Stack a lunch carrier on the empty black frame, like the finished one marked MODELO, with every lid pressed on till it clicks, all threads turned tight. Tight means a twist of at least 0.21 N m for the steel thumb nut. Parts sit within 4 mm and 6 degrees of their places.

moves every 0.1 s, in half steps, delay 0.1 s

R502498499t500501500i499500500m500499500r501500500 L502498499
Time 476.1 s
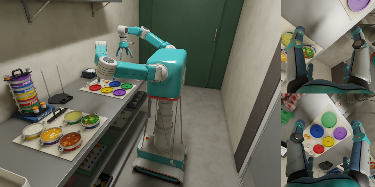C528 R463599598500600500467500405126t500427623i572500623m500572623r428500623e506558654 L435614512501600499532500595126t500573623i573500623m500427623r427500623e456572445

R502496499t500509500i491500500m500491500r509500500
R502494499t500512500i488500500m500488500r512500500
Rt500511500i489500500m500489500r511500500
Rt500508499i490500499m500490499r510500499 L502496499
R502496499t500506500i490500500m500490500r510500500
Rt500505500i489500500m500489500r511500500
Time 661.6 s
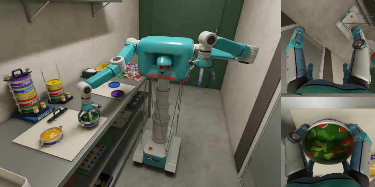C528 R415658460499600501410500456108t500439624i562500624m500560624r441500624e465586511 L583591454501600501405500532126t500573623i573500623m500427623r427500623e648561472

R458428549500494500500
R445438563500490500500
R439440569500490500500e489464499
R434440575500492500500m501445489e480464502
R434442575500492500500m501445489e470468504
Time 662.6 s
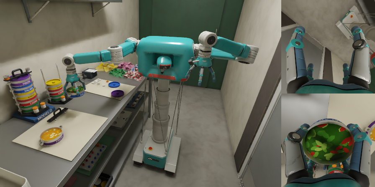C528 R382624497500600501418500442108t500439624i562500624m500560624r441500624e454568513 L583591454501600501405500532126t500573623i573500623m500427623r427500623e648561472

R435442573500492500500m502445489e441466527
R436444574500490500500m502445489
R436440574500490500500m502445489
R436442574500492500500i443499490m502445489r553499490
R436442574500490500500i443499490m502445489r553499490
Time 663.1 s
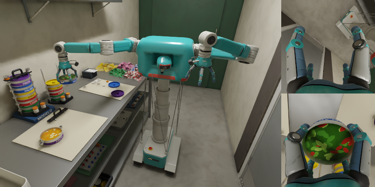C528 R365610517500600501424501435108t500439624i562500624m500560624r441500624e437560522 L583591455501600501405500532126t500573623i573500623m500427623r427500623e648561472

R434442575501490502500i443499490m502445489r553499490
R437444576501492502500i443499490m502445489r553499490
R445448582500492500500i443499490m502445489r553499490e441472569
R451454589500490500500i443499490m502445489r553499490e448474571
R463462598i443499490m503445489r553499490e461480559
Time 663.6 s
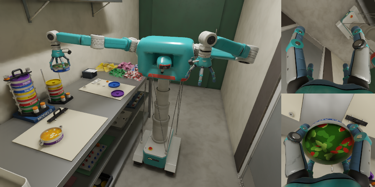C528 R350598536500600501429501430108t500439624i561500624m500560624r441500624e420554540 L583591455501600501405500532126t500573623i573500623m500427623r427500623e648561472

R476472605i443499490m503445489r553499490e473484545
R488482610i443499490m503445489r553499490e484490532
R496490611i443499490m503445489r553499490e487492527
R503494612i443499490m503445489r553499490e487494527
R503494613i443499490m503445489r553499490e485494534
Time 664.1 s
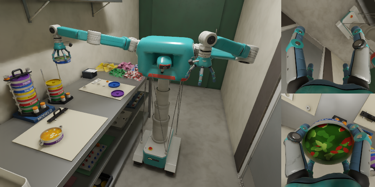C528 R345593565500600501430501428108t500439624i561500624m500560624r441500624e415551550 L583591455501600501405500532126t500573623i573500623m500427623r427500623e648561472

R504496615i443499490m503445489r553499490e480496541
R503496613i443499490m503445489r553499490e482494547
R503494613i443499490m503445489r553499490e480494555
R504494609i443499490m503445489r553499490e480496560
R504496603i443499490m503445489r553499490e482498561
